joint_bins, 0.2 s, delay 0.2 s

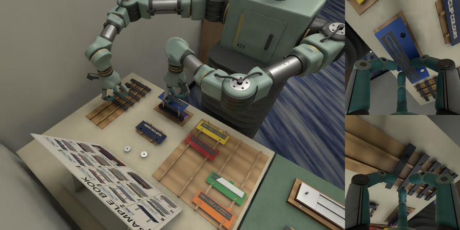R joints 87 58 -101 85 -118 98 -6, 489 -422 49, -11 0 -99, -99 -4 11, 30, tips 0 -23 132, 19 12 132, -20 11 133. L joints 79 -16 -91 91 -142 114 71, 342 -192 78, 6 0 -100, 100 4 6, 26, tips 0 25 133, 15 -11 131, -15 -11 131. Torso joints 354. Base. Camera 820 204 708, -49 -41 -77, -65 76 1

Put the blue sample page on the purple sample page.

128 128 128 127 128 128 127 55 128 128 128 128 128 128 128 128 128 128 128 128 128 128 128 128 20 128 128 128 128 128 128 128 128 128 128 128 128 128
